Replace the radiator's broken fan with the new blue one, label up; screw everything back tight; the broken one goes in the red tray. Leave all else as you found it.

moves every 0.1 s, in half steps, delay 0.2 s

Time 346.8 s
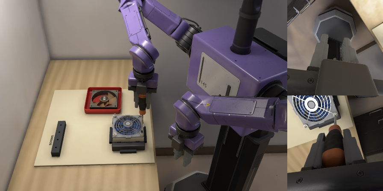C540 R502680451500600501597501476030e490611533 L533692400500600500431500573026e602607362

R503506500498668499500e560440488
R500506500500668497500
R500506500500668497500e569442477
R500506500500670497500
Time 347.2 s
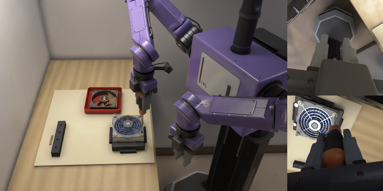C540 R502680451500600500544500410030e499601531 L533692400500600500431500573026e602607362

R500506500501670498500e581444466
R500506500500670500500
R500506500501668498500e590454456
R500506500501660498500
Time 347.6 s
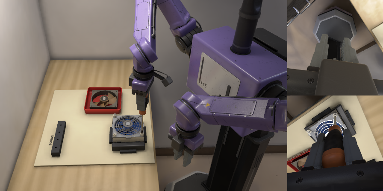C540 R502680451500600499459500409030e510592528 L533692400500600500431500573026e602607362

R500500500501620498500
R502494501501566498500e537486484
R502492501501488498500
R502492501501424498500e450518528
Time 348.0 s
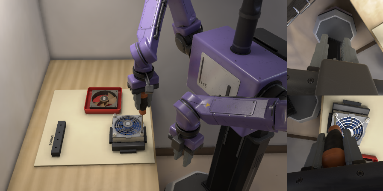C540 R502680451500600499405500468030e524585522 L533692400500600500431500573026e602607362

R502494501501378498500e424532538
R500496500498358499500
R498498499497352500500e415546538
R498500499498350499500
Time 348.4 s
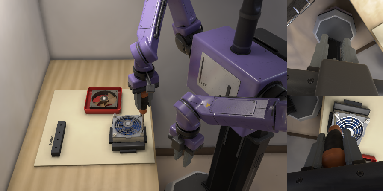C540 R502680451501600500413501450030e520587524 L533692400500600500431500573026e602607362

R500500500500348500500e420554529
R499500502500348500500
R499500502499348502500e429560521
R499500502498348499500
